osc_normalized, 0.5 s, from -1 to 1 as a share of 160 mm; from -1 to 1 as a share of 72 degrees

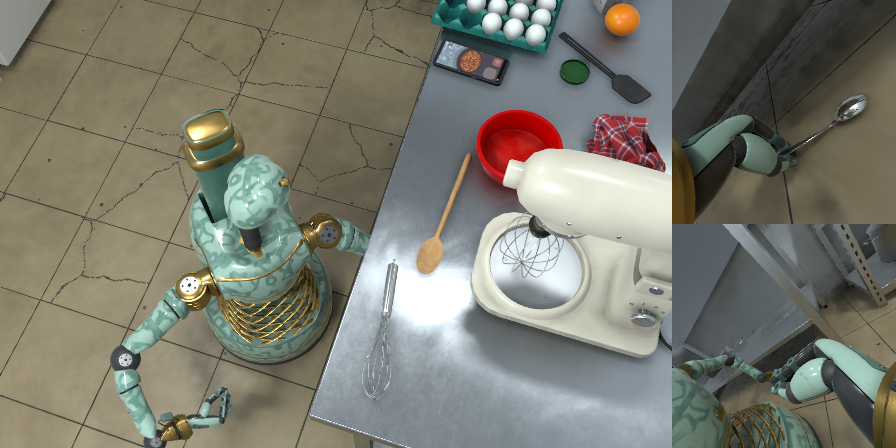R 310 -221 410, -65 76 -5, 74 62 -26, 0, tips 11 34 104, 18 40 105, 3 41 105. L 257 369 23, -3 6 -100, -52 -85 -4, 0, tips 13 -37 104, 18 -44 105, 4 -42 104. Camera 866 -111 2273, -41 17 -90, 45 89 -3

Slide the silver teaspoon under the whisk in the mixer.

[0.000, 0.000, 0.000, 0.000, 0.000, 0.000, 1.00, 0.000, 0.000, 0.000, 0.000, 0.000, 0.000, 0.000, 0.000, 0.000, -0.009, -0.019, -0.040, -0.004, -0.009, 0.000, 1.00, 0.000, 0.000, 0.000, 0.000, 0.000, 0.000, 0.000, 0.000, 0.000]
